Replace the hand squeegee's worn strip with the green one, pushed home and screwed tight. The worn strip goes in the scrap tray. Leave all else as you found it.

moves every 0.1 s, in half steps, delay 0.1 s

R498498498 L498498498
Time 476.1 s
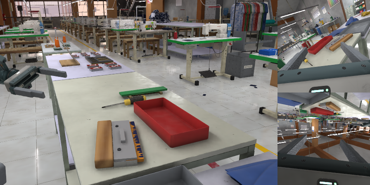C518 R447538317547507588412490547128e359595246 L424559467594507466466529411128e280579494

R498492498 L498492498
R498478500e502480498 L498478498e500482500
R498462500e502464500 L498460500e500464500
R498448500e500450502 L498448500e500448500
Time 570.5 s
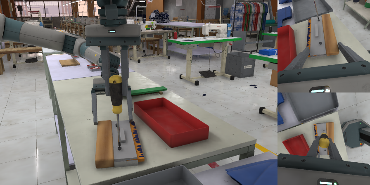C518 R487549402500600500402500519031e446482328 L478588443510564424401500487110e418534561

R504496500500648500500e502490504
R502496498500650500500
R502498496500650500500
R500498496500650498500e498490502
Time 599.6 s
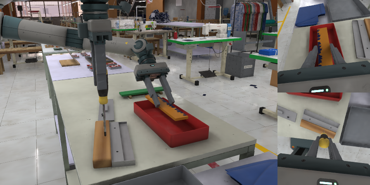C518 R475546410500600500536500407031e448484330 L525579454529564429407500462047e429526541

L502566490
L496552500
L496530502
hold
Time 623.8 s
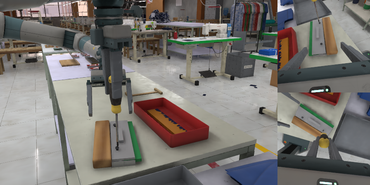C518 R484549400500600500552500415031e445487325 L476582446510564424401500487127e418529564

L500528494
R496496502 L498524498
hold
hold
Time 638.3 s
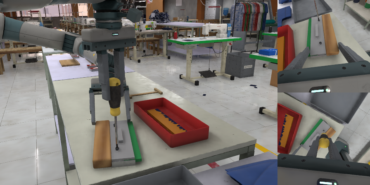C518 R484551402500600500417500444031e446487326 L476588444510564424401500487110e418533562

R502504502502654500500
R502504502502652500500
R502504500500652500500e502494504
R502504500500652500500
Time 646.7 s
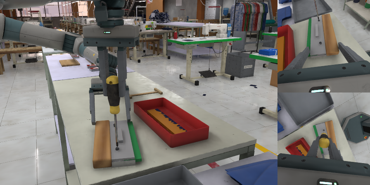C518 R485549403500600500401500515031e446486327 L476588444510564424401500486110e418533562

R494498500500350500500e502506500
R494498500500350500500
R494496498500350500500
R494498496500350500500e500508498
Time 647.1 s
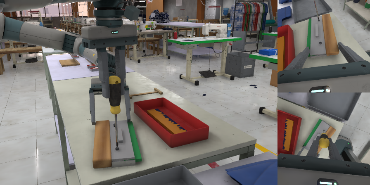C518 R484549402500600500423500436031e446487326 L476588444510564424401500486110e418532562

R496498496498352498500
R496496496498352498500
R498496496498352498500e502504502
R498498496498354500500
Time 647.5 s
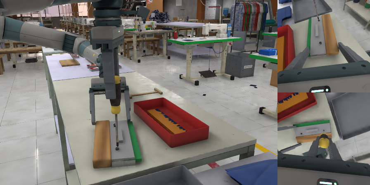C518 R484549402501600500485500401031e446488326 L476588444510564424401500486110e418533562

R500506498500388500500
R498514500
R498514502500508500500
R496508504500572500500e502498502
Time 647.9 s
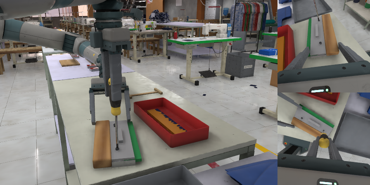C518 R484551401500600500550500414031e445489325 L476588444510564424401500486110e418532562

R496504506500616500500e504494506
R496504506500640500500
R498504506500648500500
R498504506500652500500e502494502
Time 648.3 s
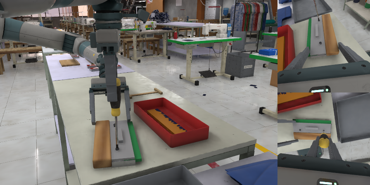C518 R484551402500600500492500400031e446489326 L476588444510564424401500486110e418533562

R500504506500654498500
R500504506500654498500
R500504504500654498500
R502504504502654498500e502496504
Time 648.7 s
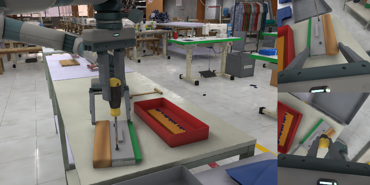C518 R484551402500600500427500432031e446488327 L476588444510564424401500486110e418533562

R502504502502654498500
R504504502502654498500
R504504502500654500500e502496502
R504504500500654500500
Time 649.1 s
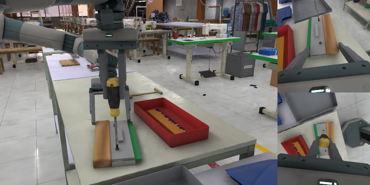C518 R485551402500600500402500521031e446487327 L476588444510564424401500486110e418533562

R502504500500654498500e500490502
R502504498500654498500
R500504496500654498500
R500504496500654498500
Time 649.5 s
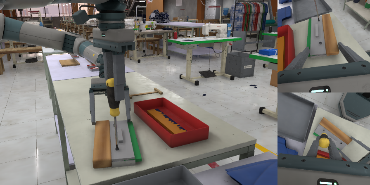C518 R486551402500600500452500588031e446486327 L476588444510564424401500486110e418533562

R500504496500654498500e498496498
R498504496500654498500
R498504496500656498500
R496504496500656498500e496494496
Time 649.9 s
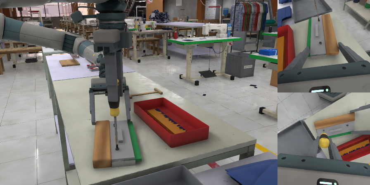C518 R486551402500600500524500597031e446485327 L476588444510564424401500486110e418533562

R496504496502654500500
R496504496500624500500
R496504498500578500500
hold
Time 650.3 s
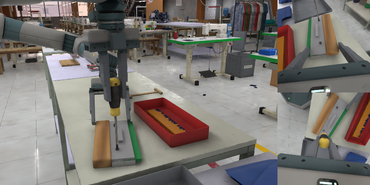C518 R485551401500600500590500543031e445484326 L476588444510564424401500486110e418533562

hold
hold
hold
R498494500500492498500
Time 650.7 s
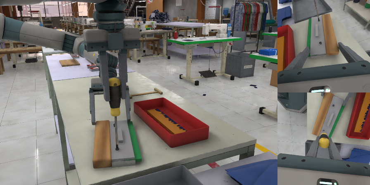C518 R485551401500600500594500534031e445484326 L476588444510564424401500486110e418533562

R498486502500476498500
R500484502500438498500e502494504
R500486504500400500500e506496508
R500492506500370500500e508500510
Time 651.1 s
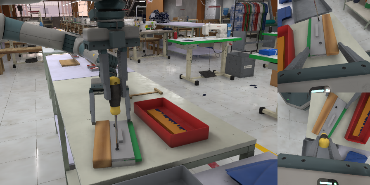C518 R486550401501600500586499552031e445484326 L476588444510564424401500486110e418533562

R500496506500358500500e508506508
R498496506500352498500
R498498506500352498500
R496498506500350498500e506506506
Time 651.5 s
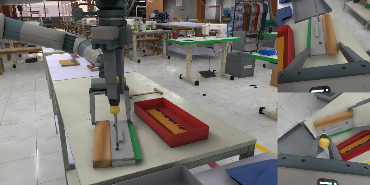C518 R486549401500600500523500597031e445484326 L476588444510564424401500486110e418532562

R496498506500350500500
R494496506498350500500
R494498504498352500500e506504506
R492498504500352500500
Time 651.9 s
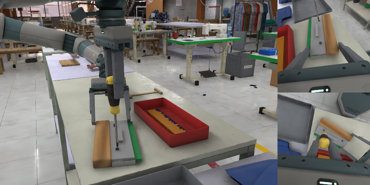C518 R486549402500600500443500582031e446485327 L476588444510564424401500486110e418532562

R492498502500352500500
R492496502500350500500e502504502
R492496500500350500500
R492496500500350500500
